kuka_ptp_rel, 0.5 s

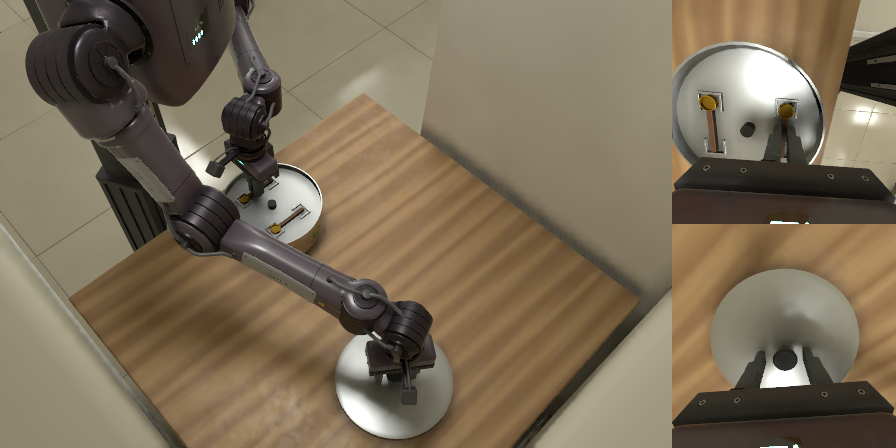R joints 23 3 7 60 -2 -84 58, 559 -288 890, -1 1 -100, -89 -45 0, 52. L joints -16 15 -50 115 -42 -94 -25, 179 -13 939, 0 0 -100, -88 47 0, 7. Torso joints 931. Base. Camera 590 -715 2016, -18 52 -84, 95 32 0

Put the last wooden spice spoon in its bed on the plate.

R: PTP_REL {A1 -0.04, A2 0.25, A3 -0.48, A4 -0.39, A5 0.21, A6 0.51, A7 0.13}
R: GRIP(11.8)
L: GRIP(23.8)
